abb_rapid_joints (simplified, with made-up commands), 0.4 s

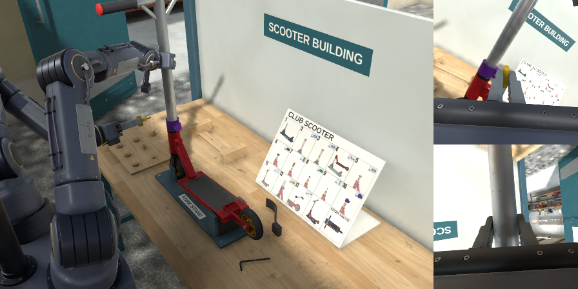R joints -61 61 -47 65 42 14 -21, 661 198 1195, 79 41 -46, -46 89 0, 35. L joints 59 55 43 132 -38 -61 162, 516 209 1038, 97 -26 0, -23 -86 45, 8. Torso joints 579. Base. Camera -204 -821 1723, 61 58 -54, 66 -75 -5
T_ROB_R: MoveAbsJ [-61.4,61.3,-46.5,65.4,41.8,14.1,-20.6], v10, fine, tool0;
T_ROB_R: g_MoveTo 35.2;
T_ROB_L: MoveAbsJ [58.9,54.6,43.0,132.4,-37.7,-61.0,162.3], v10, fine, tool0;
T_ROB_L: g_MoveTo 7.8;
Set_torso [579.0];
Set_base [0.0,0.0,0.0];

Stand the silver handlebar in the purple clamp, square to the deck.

T_ROB_R: MoveAbsJ [-62.2,60.9,-48.5,64.0,41.1,16.6,-19.1], v50, fine, tool0;
T_ROB_R: g_MoveTo 0.0;
T_ROB_L: MoveAbsJ [58.9,54.7,43.0,132.4,-37.7,-61.1,162.2], v10, fine, tool0;
T_ROB_L: g_MoveTo 0.0;
Set_base [-0.1,0.0,0.0];
